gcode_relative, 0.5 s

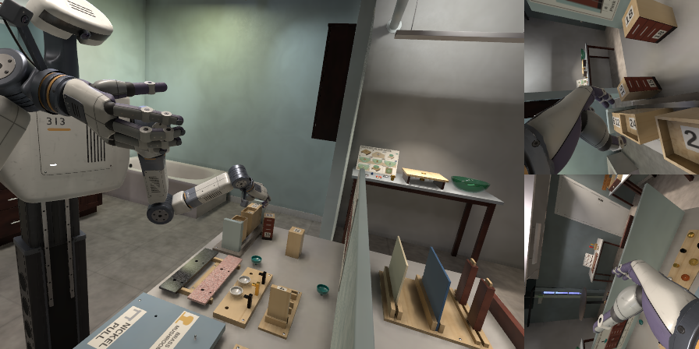R 498 -17 566, 44 89 12, 83 -35 -43, 96, tips 15 -12 123, 21 106 124, 4 106 125, -13 107 122, -28 104 102. L 203 655 157, -51 43 -74, -64 -77 -1, 69, tips 15 -5 124, 24 -89 125, 7 -89 125, -10 -40 66, -22 -39 59. Base. Camera 878 -285 579, -55 80 -24, 80 59 11

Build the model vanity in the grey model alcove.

T2 G91 G1 X18.2 Y15.7 Z3.0 A-3.7 B-4.4 C19.5 S69.3
